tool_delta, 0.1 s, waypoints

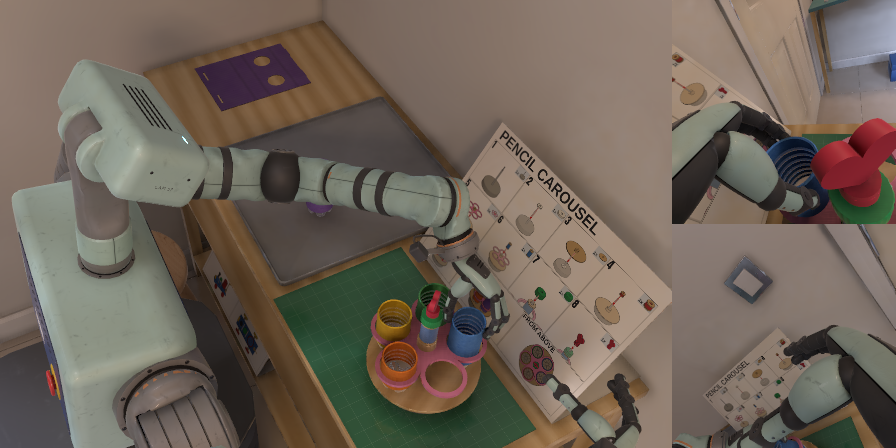R 290 749 414, -22 7 97, 91 37 18, 81, tips 13 -10 103, 18 89 104, 3 90 105. L 215 966 636, -17 92 -36, -91 0 42, 50, tips 12 -6 105, 18 -69 106, 3 -69 105. Base. Camera 1116, 1 75 66, 100 -1 0

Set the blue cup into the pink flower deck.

R500500500501499500500 L500500499501499500505t500502500i500498500m500497500
